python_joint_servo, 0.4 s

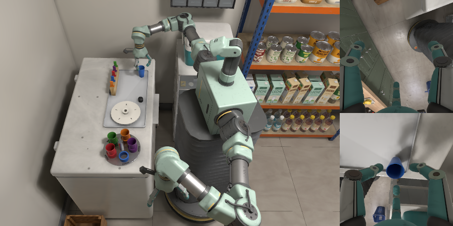R joints 103 93 -111 102 -122 99 -75, 333 -568 102, 0 0 -100, -59 -81 0, 67, tips 0 -41 146, 36 21 147, -36 21 146. L joints 122 71 -99 121 -116 128 -85, 359 360 290, 0 0 -100, 0 -100 0, 142, tips 0 82 147, 71 -41 147, -71 -41 147. Torso joints 411. Base. Camera 455 731 1275, -15 -59 -79, -98 21 3
right.servo_j([1.799, 1.617, -1.938, 1.775, -2.132, 1.719, -1.306])
right.gripper.move(0.067)
right.move_thumb(0.000, -0.041, 0.146)
right.move_index(0.036, 0.021, 0.147)
right.move_middle(-0.036, 0.021, 0.146)
left.servo_j([2.124, 1.247, -1.733, 2.120, -2.032, 2.239, -1.476])
left.gripper.move(0.142)
left.move_thumb(0.000, 0.082, 0.147)
left.move_index(0.071, -0.041, 0.147)
left.move_middle(-0.071, -0.041, 0.147)
torso.move(0.411)
base.move(0.000, 0.000, 0.000)

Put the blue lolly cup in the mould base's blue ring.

right.servo_j([1.789, 1.612, -1.947, 1.775, -2.124, 1.694, -1.289])
right.gripper.move(0.064)
right.move_thumb(0.000, -0.039, 0.146)
right.move_index(0.034, 0.020, 0.147)
right.move_middle(-0.034, 0.020, 0.146)
